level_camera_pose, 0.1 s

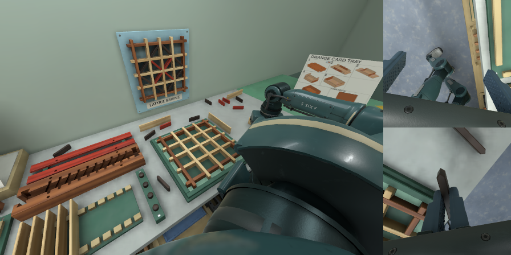R 292 415 460, 0 100 1, 98 0 -20, 9. L -463 347 -203, 0 100 0, -11 0 99, 110. Base. Head -50 38. Camera 493, 0 62 79, 100 0 0
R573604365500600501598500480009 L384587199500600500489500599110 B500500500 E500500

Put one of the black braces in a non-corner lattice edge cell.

R560603360500600500598500480000
